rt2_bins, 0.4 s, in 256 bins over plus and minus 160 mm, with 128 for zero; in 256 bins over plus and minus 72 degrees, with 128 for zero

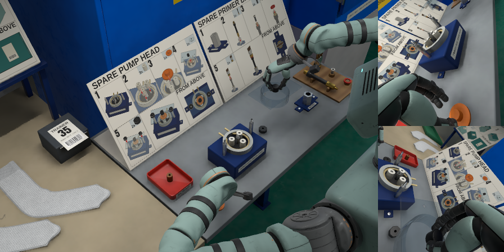R 496 -198 163, 0 0 -100, 77 64 0, 14, tips 13 25 104, 20 51 105, 5 52 105. L 396 170 44, 0 1 -100, -76 65 0, 27, tips 13 -20 105, 20 -59 106, 5 -59 105. Base. Camera -151 780 1160, 51 -48 -71, -70 -71 -3

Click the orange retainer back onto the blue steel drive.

0 128 128 128 128 128 128 255 128 128 128 128 128 128 128 128 128 127 128 111 128 128 128 207 128 122 128 128 133 128 128 132 128 128 128 128
